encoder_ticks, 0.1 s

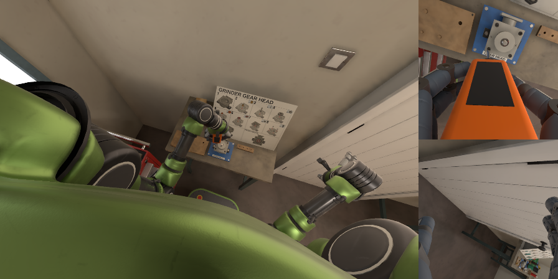R joints 31 -10 130 0 -110 0, 436 -432 242, 66 -39 -64, 55 -33 77, 126, tips 0 -75 146, 12 74 147, -12 74 147. L joints -11 -7 126 35 -97 127, 404 97 209, 1 1 -100, 26 -97 -1, 35, tips 0 27 143, 12 -26 145, -12 -25 146. Torso joints 755. Base. Head 20 66. Camera 88 20 918, 38 14 -91, 34 -94 0
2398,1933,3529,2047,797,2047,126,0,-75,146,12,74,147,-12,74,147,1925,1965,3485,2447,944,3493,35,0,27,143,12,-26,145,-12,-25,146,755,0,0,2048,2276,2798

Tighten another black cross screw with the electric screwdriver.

2398,1933,3528,2047,797,2047,126,0,-75,146,12,74,147,-12,74,147,1925,1960,3476,2446,954,3485,20,0,-5,129,12,-1,136,-12,1,136,756,0,0,2048,2276,2798
